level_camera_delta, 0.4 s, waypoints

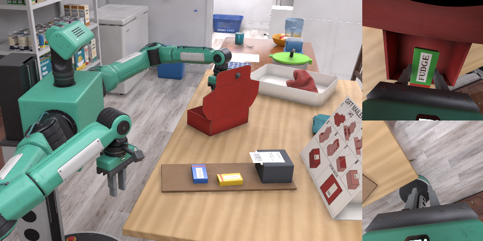R -172 674 979, 0 100 0, -52 0 -86, 28. L 186 720 1773, -1 100 0, -81 -1 -59, 54. Base. Camera 838, 1 42 91, 100 -1 0

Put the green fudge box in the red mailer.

R500500500 L529501519501495499490 B500499500
